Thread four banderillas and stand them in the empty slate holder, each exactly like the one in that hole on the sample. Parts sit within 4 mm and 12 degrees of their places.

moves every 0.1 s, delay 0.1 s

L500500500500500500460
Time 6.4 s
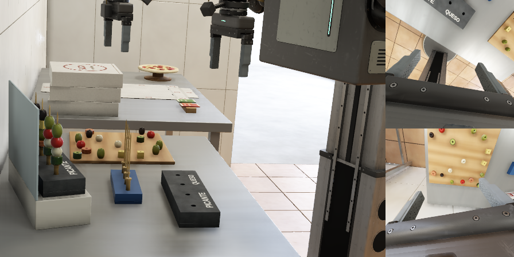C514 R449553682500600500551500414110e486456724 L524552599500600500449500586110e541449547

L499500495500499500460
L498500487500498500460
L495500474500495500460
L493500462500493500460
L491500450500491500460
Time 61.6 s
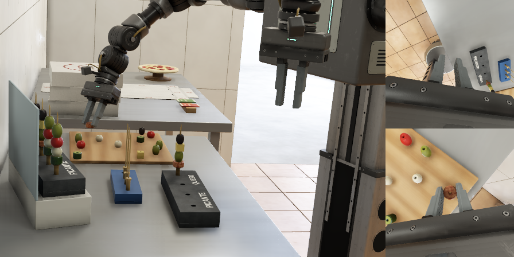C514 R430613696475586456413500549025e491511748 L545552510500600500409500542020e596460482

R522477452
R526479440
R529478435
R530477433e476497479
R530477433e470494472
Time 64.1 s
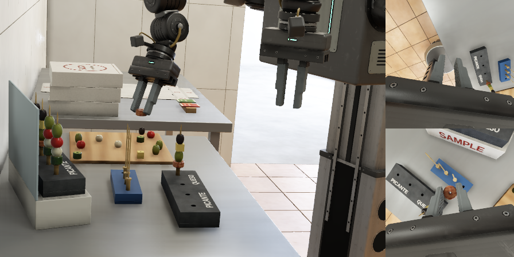C514 R474579595475587457413500549025e456495670 L546552510500600500409500542020e596460482

R482503483
R486506486
R492510491
R498513497
R500515499
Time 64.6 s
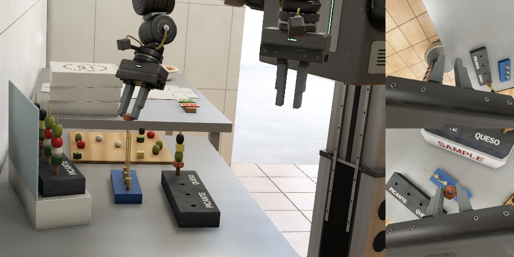C514 R468581588476587457413500549025e456498668 L545552510500600500409500542020e596460482

R501521501
R500527500
R500534501
R500537500e501530501
R500539500e502529500
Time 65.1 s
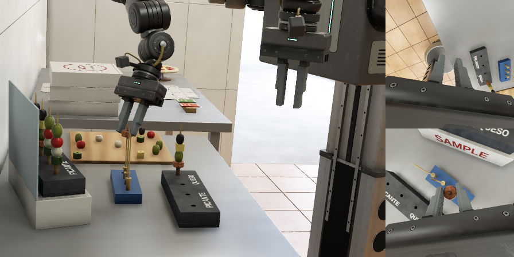C514 R468592588475587457413500549025e456507668 L546552510500600500409500542020e596460482

R500536500
R500529500
R500521500
R500511500
hold
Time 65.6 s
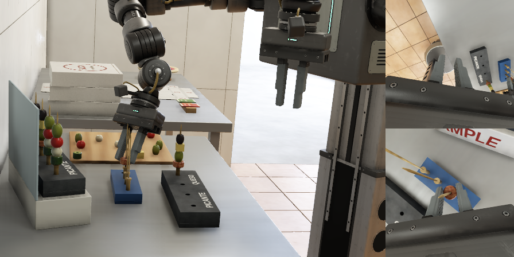C514 R468608588475587457413500549025e457519668 L546552510500600500409500542020e596459482

hold
hold
R500500500
R500500500500500500512
hold
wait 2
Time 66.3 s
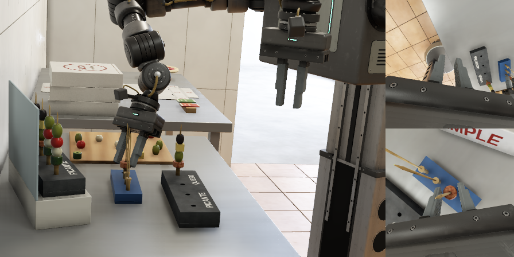C514 R468609588475587457413500550037e457520668 L546552510500600500409500542020e596459482

R501499501
R503496506
R507491513
R511486523
R514484531500500500497
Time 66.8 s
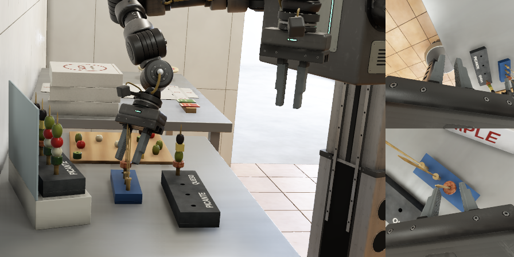C514 R469607591475587457413500549037e457519670 L545552510500600500409500542020e596459482

R514488542
R513494551e502495546
R511500557500500500497
R511502559
R511503560
